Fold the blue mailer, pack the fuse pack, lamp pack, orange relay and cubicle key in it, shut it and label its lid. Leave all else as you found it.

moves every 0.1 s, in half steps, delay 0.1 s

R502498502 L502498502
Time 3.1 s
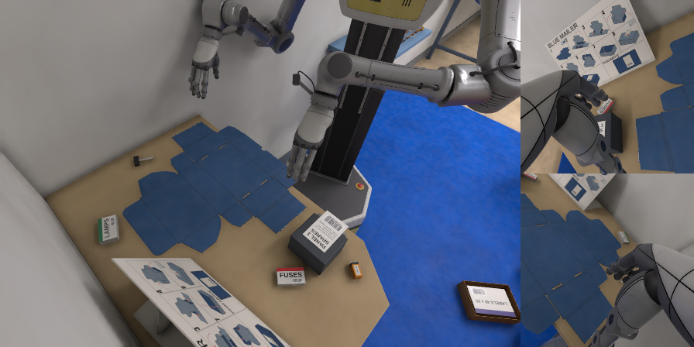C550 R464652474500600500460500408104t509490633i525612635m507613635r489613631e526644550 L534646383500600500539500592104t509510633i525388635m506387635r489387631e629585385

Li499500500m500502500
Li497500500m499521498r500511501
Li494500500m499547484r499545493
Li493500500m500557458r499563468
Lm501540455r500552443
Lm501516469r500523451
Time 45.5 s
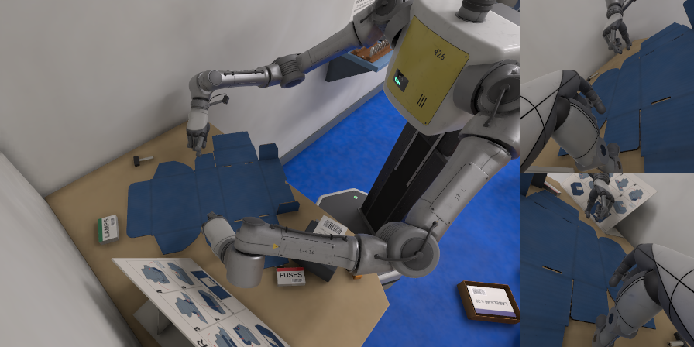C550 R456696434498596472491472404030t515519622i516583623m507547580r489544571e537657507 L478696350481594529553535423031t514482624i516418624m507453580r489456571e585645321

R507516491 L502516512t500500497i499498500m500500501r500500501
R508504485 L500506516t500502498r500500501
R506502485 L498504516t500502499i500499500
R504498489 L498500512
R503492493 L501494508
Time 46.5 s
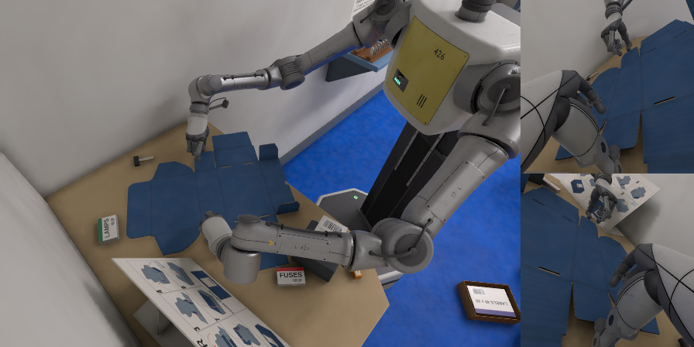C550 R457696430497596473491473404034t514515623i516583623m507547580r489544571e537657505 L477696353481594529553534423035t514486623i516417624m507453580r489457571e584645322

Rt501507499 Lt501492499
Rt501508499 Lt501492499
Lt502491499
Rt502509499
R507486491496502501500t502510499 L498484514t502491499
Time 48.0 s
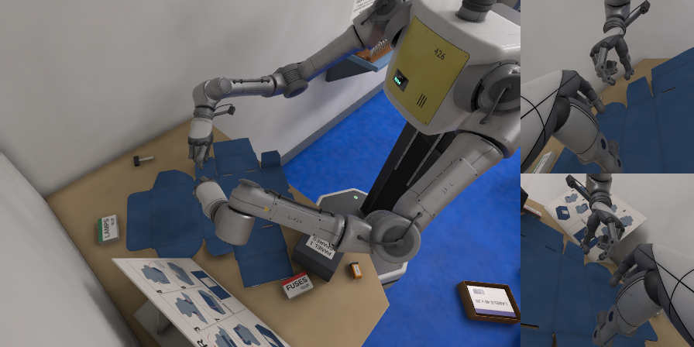C550 R463685408495590456491455411026t515523621i516583623m507547580r489544571e540661496 L471685376476589538550545426029t515480622i516417624m507453580r489457571e580648329

R508546487478500503500 L499546518518500512500t500501500
R505542495486500502500t500499500 L501544510511500508500
R504534499 L505534503
R503512506502500500500 L505512495498500500500e490492503
R500484512506500499500 L505480491495500497500e492480485
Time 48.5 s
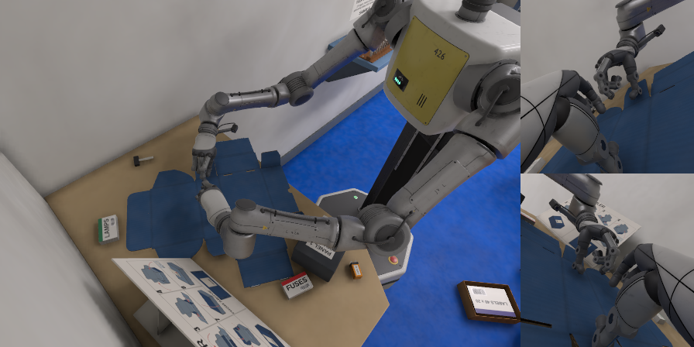C550 R464695403494581441491441420030t515519622i516583623m507547580r489544571e545666492 L470695380467581549545559433030t514481622i516417624m507453580r489457571e581656337

R496460525508500499500 L507458477493500495500
R492452540510500499500 L512452460491500495500
R488456554508500501500 L516456445493500495500
R485468563 L517468437
R491458550512500498500t500498503i500502503 L522480432498500498500
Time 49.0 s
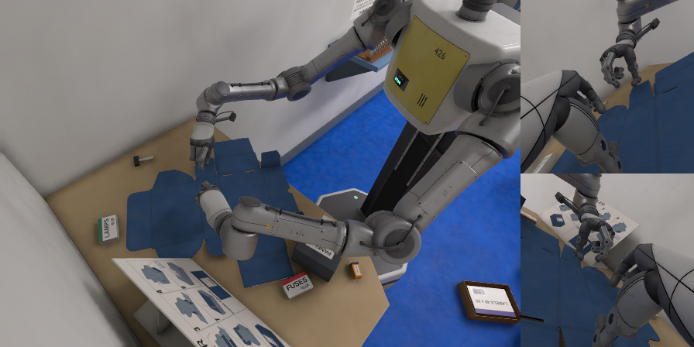C550 R462687411494585447491447416030t515519622i516583623m507547580r489544571e542663498 L472688372470585545547553430030t514481622i516417624m507453580r489457571e583651329

R507428517532502495500 L532486431493502495500
R542422484547506493500t499497503i500503503 L542488427489502494500
R587452461553514492500t499497502i500504503e491492491 L551490420487500492500
R614490453551520490500t499496503i500503503e508516475 L559494421486500490500
R618510452545522491500t498493505i500505505e515522463 L566496430489500492500e545480451
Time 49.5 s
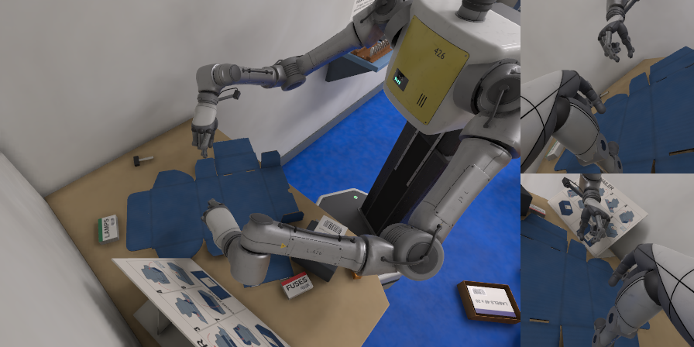C550 R469675415496597474485474405035t514516626i516587627m507547580r489544571e538658504 L480685353474589538549546426030t514481622i516417624m507453580r489457571e590647318

R599534459533520493500t500498501i500501502 L566502444491500491500
R576558465519518495500t499493504i500503504 L562506456491500493500
R552570472510514497500t500500501i500501501 L554506468493500495500
R533564479502510498500t499498504i500504504 L543504475495502497500
R522546487500506500500t499499502i500504503 L528502484495502497500
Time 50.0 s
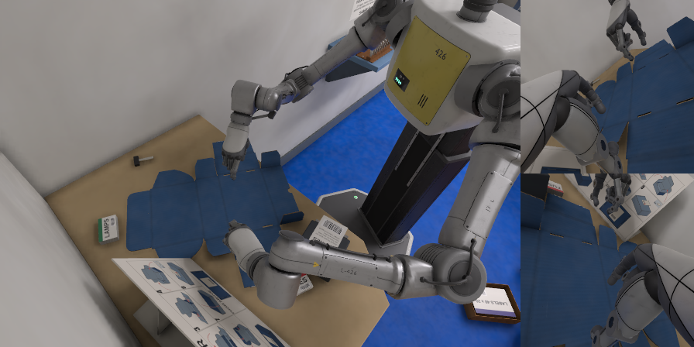C550 R492685406499600500467500406045t512508632i516592633m507547580r489544571e545666496 L496686338480593530552536423030t514481622i516417624m507453580r489457571e604645307

R510522497500504500500 L514500496
Rt499497500i500501500 L504498501
hold
hold
hold
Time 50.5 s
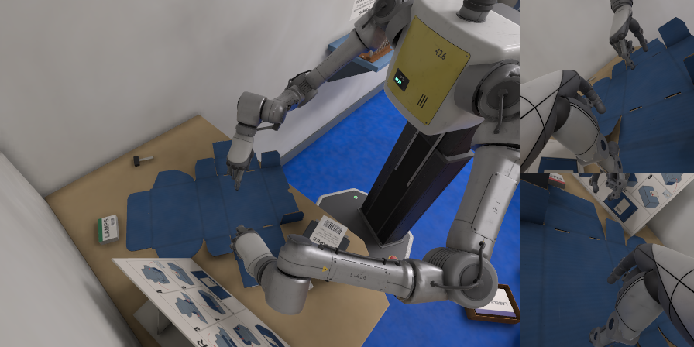C550 R494692404500600501464501407050t511505633i516596635m507547580r489544571e549669495 L500686336482594529552534422030t514481622i516417624m507453580r489457571e607644305

hold
R500496502
hold
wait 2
R486496516492494501500t500504500i500498500 L498492525493498495500t500502502i500498502
R472494528486490504500t501509500i501493500m500500499r500500499 L495488547487498492500
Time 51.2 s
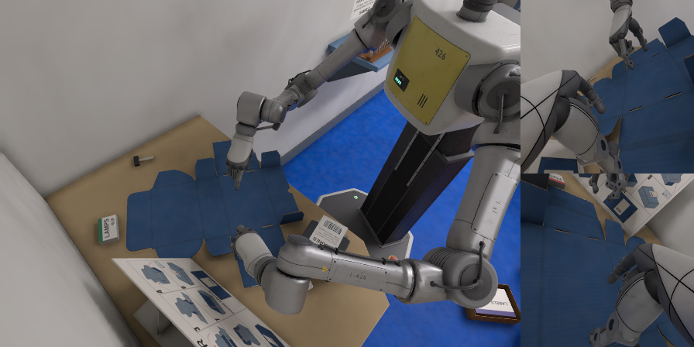C550 R494691404500600500464500407050t511505633i516596635m507547580r489544571e549669495 L500686336482594528552534422030t514481622i516417624m507453580r489457571e606644305

R465492536482488505500t501504497i500497498m500500501r500499500 L493486562482500488500t499504504i500496505
R463492538482488505500t500503500i500496500m500499500 L493486562482500488500t500502501i500499501
R465492534482486503500t500512499i500487499m500500498r500500498 L493486560482498488500t499503503i500496503
R465494534482486503500t500501497i500499497m500500499r500501500 L493488560482498488500t500501502i500499501
R465492534482488505500t501500495i500501495m500500501r500500501 L491492562482500488500t499506505i500496504
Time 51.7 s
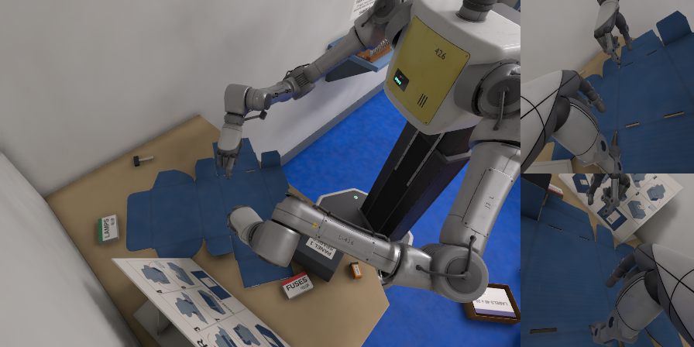C550 R485690411497599485476485404032t513517633i516584634m507547579r489543570e547667504 L498684350492599513556516419037t513486627i516412629m507453580r489457571e601641306

R465494534484488504500t500496495i500504495 L488496569482500490500t499503503i500500501
R463494534484488502500t501501495i500498495 L484510583487500492500t499503503i500497503
R459496534484488502500t501503495i500496495 L479528592489500494500t500500501i500499501
R445502536484488504500t501503496i500496495 L475544593t499503503i500496504
R431508537486490504500t500503499i500498500 L474554585t499505502i500495503
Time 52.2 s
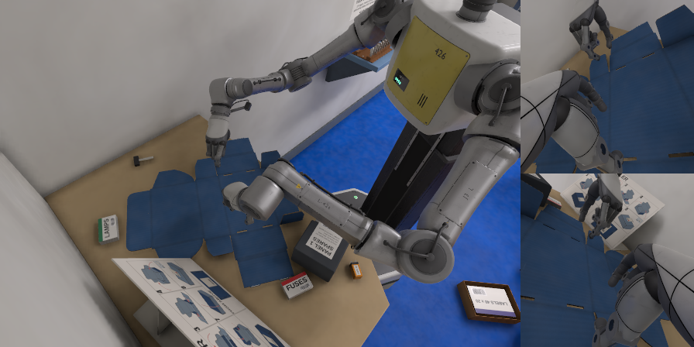C550 R474689419497596471487471405032t514517624i517584626m507547581r489543572e545664511 L494687370500600501557501418043t512489631i516409632m507453580r489457571e589641314

R424522531490494501500t500506501i501493499m500500497r500501497 L484556555t499504502
R431536522t500498502i500500499m500501500r500501500 L495552523
R459546508t500499499i500502500 L502536502
R487544496502500502500t500499498i499503500m500500501r500500501 L504520497500498500500
R506528483 L504508499
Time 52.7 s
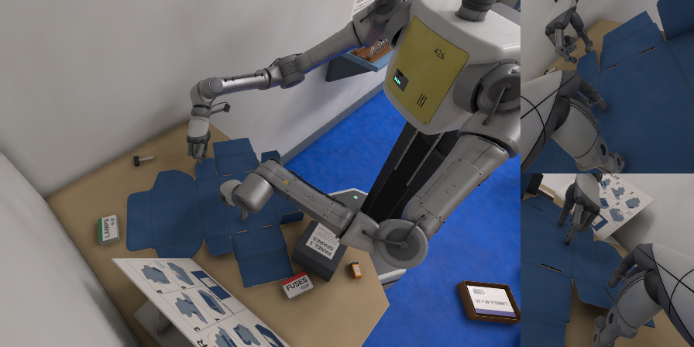C550 R458697425498594465491465407031t514518624i517582625m507547580r489544571e537656506 L490699379500600500557500418050t511494634i516404635m507453580r489457571e584648324

R508508475i500500499 L504512499500500500500t500501500
R510498472
R508492475
R505484481 Li501499501
R504474485
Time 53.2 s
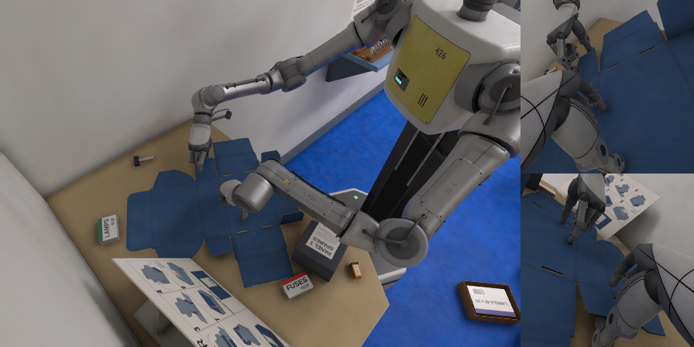C550 R460699419497594466491466407030t515519622i517582624m507547580r489544571e537657502 L490699379500600500557500418050t511495634i516404635m507453580r489457571e584648325

R506464485
R507460481
R508458471
R511462462 Li501498500
R513466452498500500500
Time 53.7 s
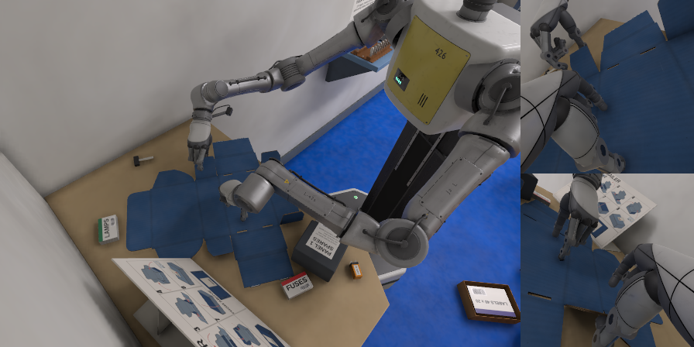C550 R461690413497594466491466407030t514518622i517582624m507547580r489544571e536656501 L490699379499600501557501418050t511495634i516405636m507453580r489457571e584648325

R516476447494500501500
R518484445484500500500
R517496449476500502500t500501499 Li500497500
R516512455472500502500
R515526461472500504500
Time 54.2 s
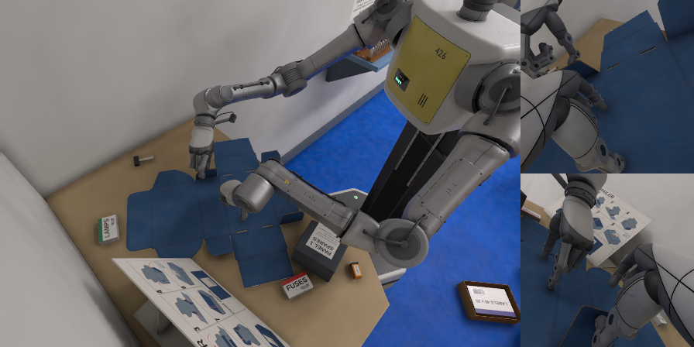C550 R465686400496589455492454411031t514518622i517582624m507547580r489544571e537658495 L490699379499600500557501418050t511495634i516404636m507453580r489457571e584648325

R510536472476500504500t500501500
R506544485482500501500 Li501497499
R503540495t500501500
R502528502
R499498508504502501500
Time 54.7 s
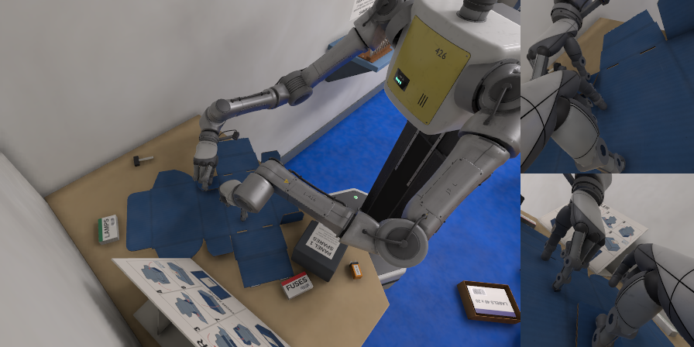C550 R467695394495581441493441420029t515520622i517582624m507547580r489544571e542663489 L490699379500600500557500418051t511495634i516403635m507453580r489457571e584648325

R496470517508502501500t500499501
R491454532508500499500
R487454546508500499500t500499501 Li500498501
R484464559t500499500
R485476561
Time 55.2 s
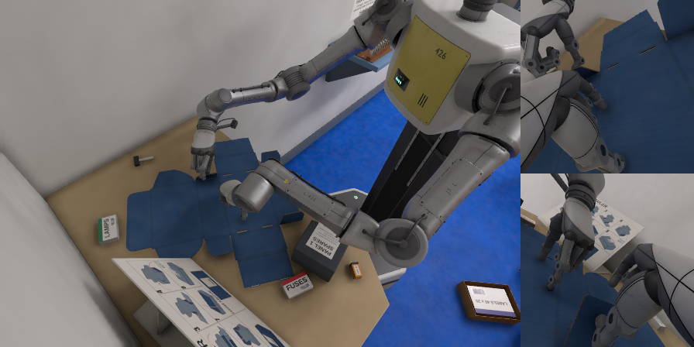C550 R464687402494584447492446416029t515519622i517582624m507547580r489544571e540662495 L490699379500600500557500418050t511494634i516404635m507453580r489457571e584648325

R490490542
Lt500499500i500498500
R502500500 Lt500494500i500504500m500500498r500500499
R502498498 Lt500491500i500507500m500500496r500500497
Lt500491500r500500497
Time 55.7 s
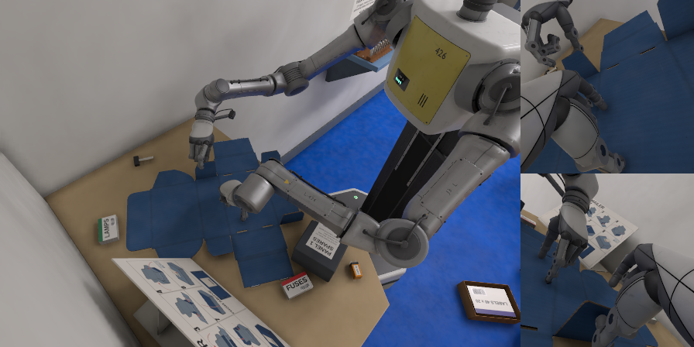C550 R463685409495584446492446416030t514519622i517582624m507547580r489544571e540661500 L490699379499600500557501418050t511494634i516404636m507453579r489457571e584648325

Lt500493500i500507500m500500497r500500497
R502500500 Lt500495500i500505500m500500497r500500497
R502500498 Lt500497500i500504500m500500497r500500497
Li500503500r500499498
Lt500498500i500502500m500500501r500499500
Lr500500502
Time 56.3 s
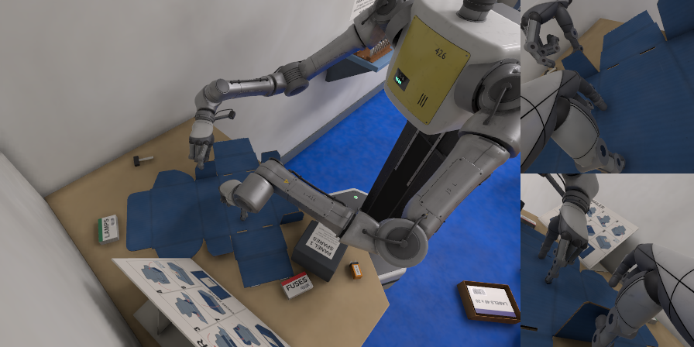C550 R462685409495584446492446416030t514519622i517582624m507547580r489544571e540661500 L490699379500600500557500418050t511494633i516404635m507453574r489456566e584648325

Lt500499500i500501500m500500503
R506482499508500499500t500498502i500502502 L506494497r500500502
R514452498522498497500 L506464497m500500502r500500502
R525438494532500497500t499497503i500503503 L510434484
R541446490536502497500i500503503 L520420461m500500502r500500502
R554472482536506495500t499497503 L529430437t500497499i500502500m500500503r500500503
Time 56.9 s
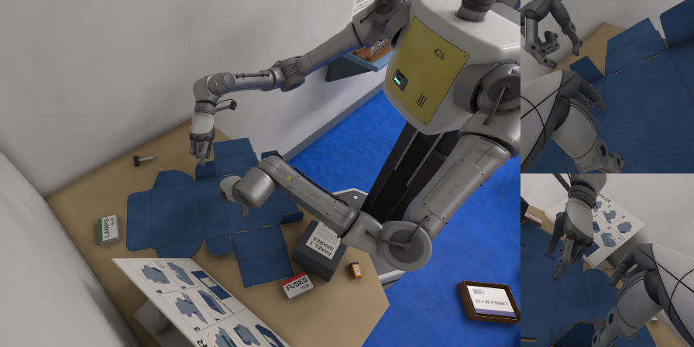C550 R466677408497592461491461408034t514516625i516586627m507547580r489544571e537657502 L491691377500600500557500418048t511493633i516405635m507453577r489456569e584645322

R559494473534510495500t499496503i500503503 L530446427502500502500t500494500i500506500m500500502r500500501
R562510471532512495500t500498502 L522464430505500503500t500499499i500502499r500500501
R564514470530510496500t499496504i500504504 L512476444509500505500t501498496i500503495
R564522468528510496500t500499502i500501502 L500486462513500508500t500494500i501506500m500500499r500500499
R566538466526512496500t499496504i500504504 L490494475518502512500t500501499i500499499m500500501r500500501
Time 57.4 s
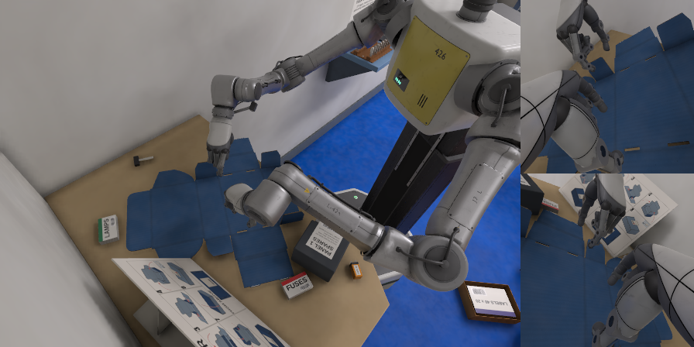C550 R481678402499599489482489402042t512511630i516591632m507547580r489544571e536656499 L496680361496600505557506418041t512488631i516410632m507453580r489456571e592639310

R563558464520514497500t500498501i500501501 L484500484520502513500t500499497i500501497m500500501r500500501
R554576466510514499500t499495502i500504502 L478504489520502513500t501499494i500500495
R537580476502510500500 L477506493520502515500t501497495i500503495
R519568489 L477506493522500515500t501496495i500504495
R506546499t500499501 L483506496518500512500t501497496i500504495
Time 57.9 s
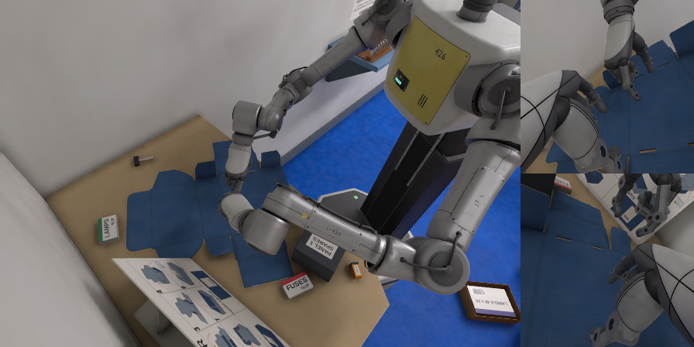C550 R494695395500600501471501404049t511506633i516596635m507547580r489544571e542664492 L490681358484596523553528420035t514485626i516414628m507453580r489456572e595643311

R502526502 L492502499t501497497i500503497e495504507
R500514502 L498498502t499498502i500504500m500500499r500500499e494496501
R501514504 Lt500493502i501509499m500500496r500500497
R499516508i500501501 Lt500501500i500499500m500501500r500501500
R494516517 Lt500501497m500500501r500500501
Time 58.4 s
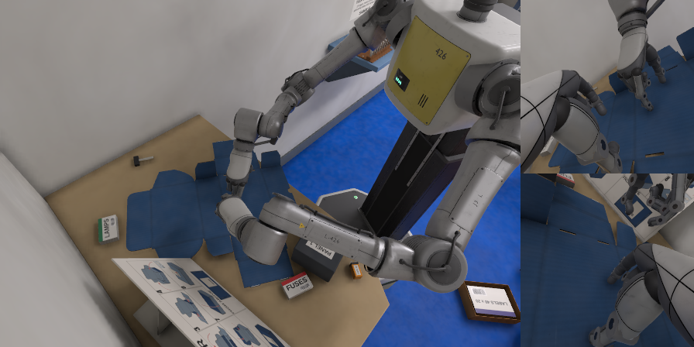C550 R494699394500600500471500404050t511505634i516595635m507547580r489544571e545666492 L488681357481594529552534422025t515479625i517423624m507453578r489456570e595645312

R490516528502502498500i500501501 Li499495500m500500502
R485516537
R484516543 L486508502
R487516548502502500500t499496500e510506525 L462524500
R489516548t500499500e512508527 L445536498
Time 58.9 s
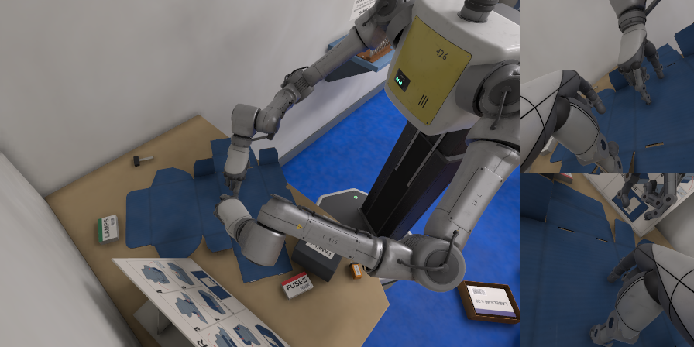C550 R492699400500600500470500404048t512510634i516600636m507547580r489544571e544666495 L487683357481594529552534422030t515481622i516418624m507453580r489456571e594645313

R493516548500502500500t500504500i500492501m500500497r500500498 L441538497
R495516545t500506500i501488501r500500497 L455528499
R500516540t499503500m500500496r500500497 L478512501
R502518530t498500500m500500497r500500497
Rt498495501i500492500m500500497r500500497
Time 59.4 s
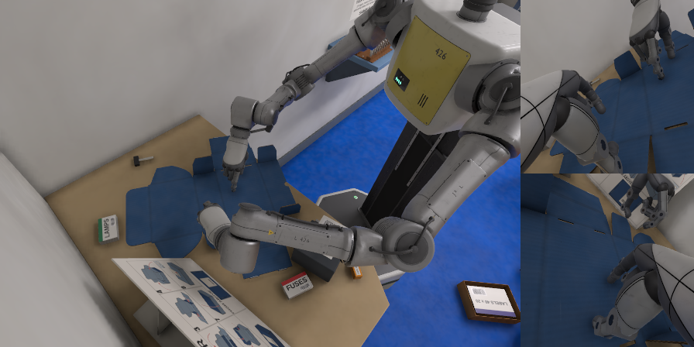C550 R490699409500600499469499405034t514522633i517597636m507547576r489544568e546667502 L476690356482594529552534422030t515481622i516418624m507453580r489456571e582643322

Rt497491501i500493500m500500497r500500497
Rt497489501i500495500m500500497r500501497
Rt497487501i500497500m500500497r500501497
Rt497486501i500498500m500501499r500501499
Rt497485501i500499500m500500501r500500501
Rt497484501m500500503r500499503 L498500502
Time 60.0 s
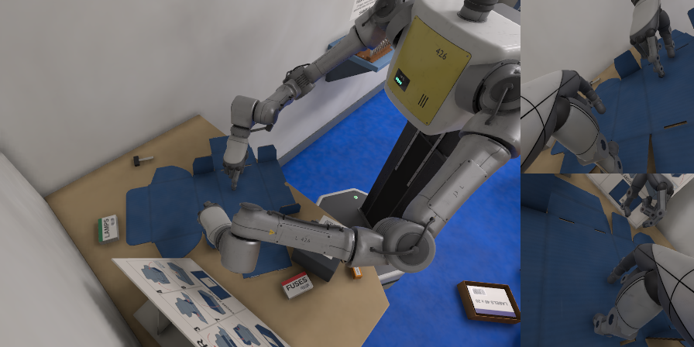C550 R491699409500600499469499405033t514523633i516597635m507548571r489545563e547667503 L476690356481594529552534422030t515481622i516418624m507453580r489456571e583644322

Ri500499500m500500504r500499503
Rt497485501r500499503
R501516510i500499500m500500503r500500503
hold
Ri499500500m500500502r500500502 L500500500
L504512487
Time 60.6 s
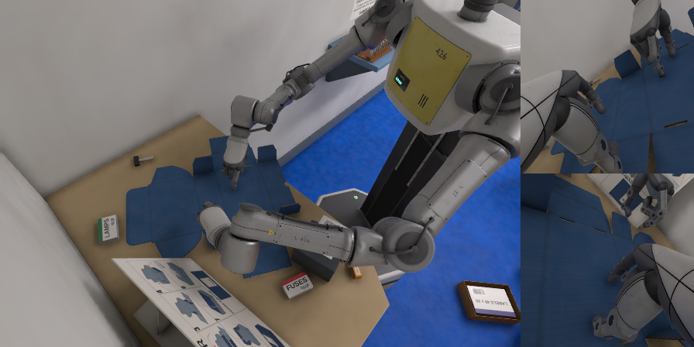C550 R491699410500600500469500405036t514521633i517597635m507547577r489544568e547667503 L476690356481594529552534422030t515481622i516418624m507453580r489456571e582644322

Rm500500501 L511524476500498502500
L513532468500496502500
R501516510502502500500m500500501 L513534466500496500500
Rt498486501r500500501 L511530468500496500500
Ri500499500 L509526478498496500500
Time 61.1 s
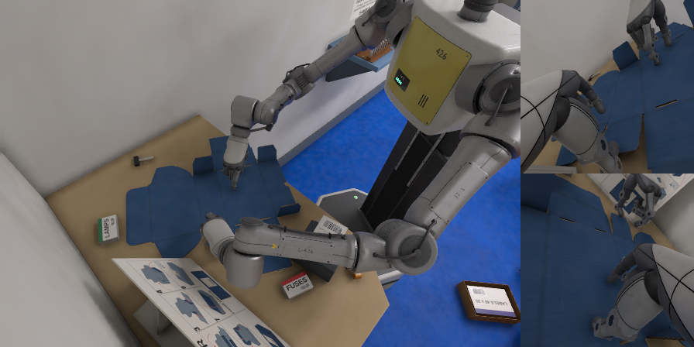C550 R491699410500600500469500405038t513518633i516598635m507547578r489544569e546667503 L478696349480594529554535423030t515481622i516418624m507453580r489456571e584645322

L502514500
L495504521
L493496531
L494492529
L495482521
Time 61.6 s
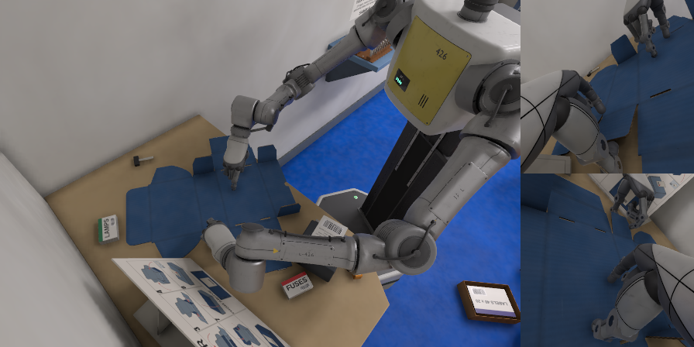C550 R491699410500600500469500405039t513517634i517598635m507547579r489544570e547667503 L478700350479594528555535424030t515481622i516418624m507453580r489456571e585647323

L496474515
L494464517
L495460523
L493458531
L490462540e486486500
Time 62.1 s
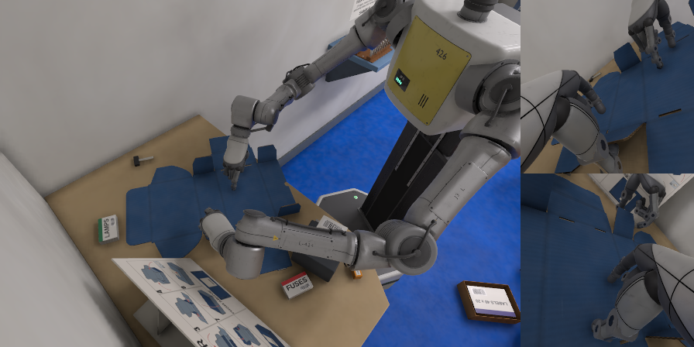C550 R491699410500600500469500405040t513517634i517598635m507547579r489544570e546667503 L477693354479594527555534424030t514481622i516418624m507453580r489456571e585646322

L487468548502500500500t500499500
L486474555505500503500
L486484559511500508500
L486498557518500513500t500498500
L489512550523500517500
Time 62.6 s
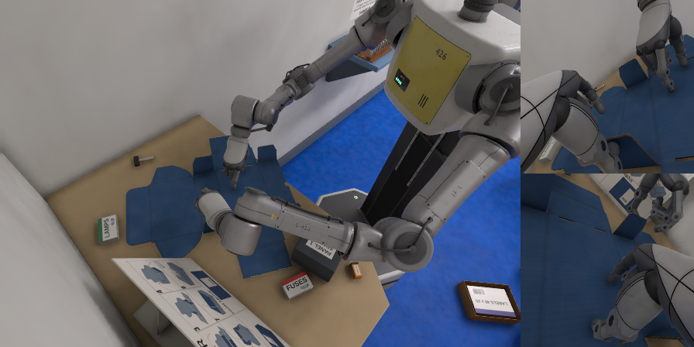C550 R491699410500600501469500405040t513517634i516598635m507547579r489544570e546667503 L473686366477592531554539425031t514482622i516418624m507453580r489456571e583646324

L490526542523500517500
L494538529520500513500
L496542517516500510500
L501540508
L502528502
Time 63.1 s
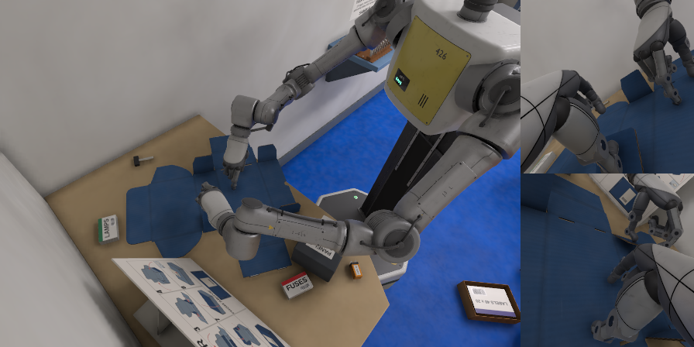C550 R491699410500600500468500405041t513515634i516597635m507547579r489544570e546667503 L471692376466582547548558434029t515480622i516418624m507453580r489456571e583655333

L503500493496500499500
L504472485493500497500t500501501
L508454471491500495500t500502501
L513454454493500495500t500502500
L518464443495500497500e510474458
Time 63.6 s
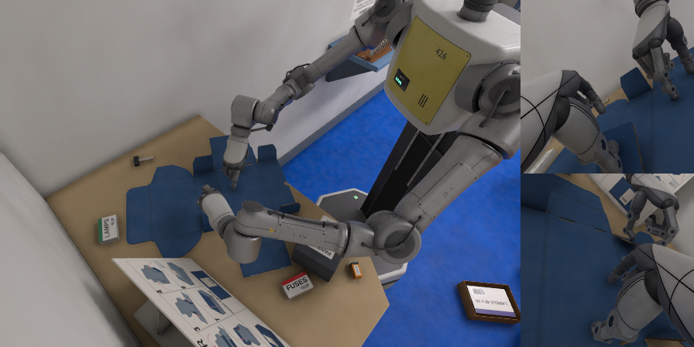C550 R491699410500600500468500405041t513515634i516597635m507547579r489544570e546667503 L472691373467583545549555432029t515480623i516418624m507453580r489456571e584654331

L521476436498500498500
L532484427495500495500
L543488419491500491500
L556490415486500490500
L569496419486500490500
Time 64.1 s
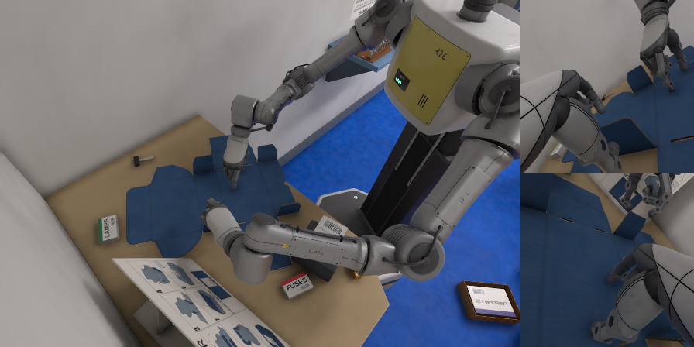C550 R491699410500600500468500405042t513514634i516596635m507547579r489544570e546667503 L479685354471587540551549430030t514482622i516418624m507453580r489456571e591649319

L583508431488500490500e567488446
L593520446491502491500e576494450
L591524460491502493500
L584522467493500495500
L569520476495500495500
